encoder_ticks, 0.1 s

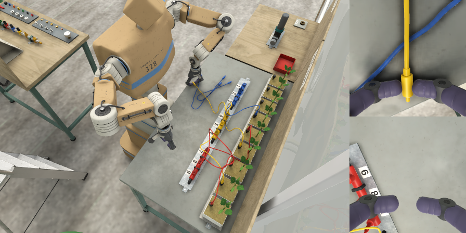R joints 118 50 -111 118 -81 12 -4, 362 -332 1040, 7 0 -100, -94 34 -7, 18, tips 0 -18 130, 0 17 130. L joints 88 21 -125 129 -62 -23 -104, 228 201 849, -1 0 -100, -44 -90 0, 9, tips 0 12 128, 0 -13 130. Torso joints 560. Base. Camera 648 -726 2083, -27 45 -85, 85 52 0
3392,2621,789,3387,1122,2182,1997,18,0,-18,130,0,17,130,3052,2291,631,3515,1338,1786,866,9,0,12,128,0,-13,130,560,0,0,2048

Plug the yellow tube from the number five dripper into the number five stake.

3392,2621,789,3387,1122,2182,1997,18,0,-18,130,0,17,130,3056,2291,633,3520,1335,1789,872,13,0,15,128,0,-16,130,560,0,0,2048
